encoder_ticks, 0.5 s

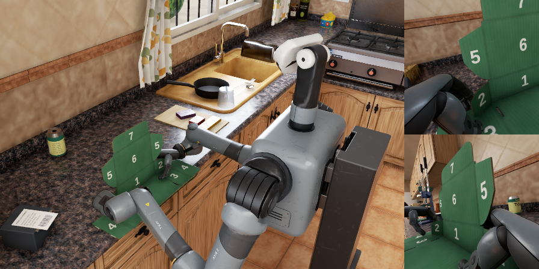R joints 23 14 5 69 92 -70 -36, 613 -114 927, -12 84 -52, 81 38 44, 52, tips 18 15 121, 27 83 125, 6 83 125, -16 83 121. L joints 4 15 -15 107 25 -52 23, 595 129 934, 17 -48 -86, -98 2 -21, 31, tips 17 -23 124, 26 -71 125, 6 -71 124, -15 -71 121. Torso joints 747. Base. Camera -201 928 1866, 43 -75 -50, -85 -52 4
2311,2209,2110,2829,3092,1246,1637,52,18,15,121,27,83,125,6,83,125,-16,83,121,2096,2213,1883,3264,2331,1461,2315,31,17,-23,124,26,-71,125,6,-71,124,-15,-71,121,747,0,0,2048

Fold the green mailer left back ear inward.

2312,2201,2112,2799,3095,1245,1602,67,4,-1,119,27,81,124,6,83,125,-16,83,121,2019,2167,1763,3315,2010,1467,2465,31,17,-23,123,26,-70,125,6,-71,124,-15,-71,121,746,0,0,2048
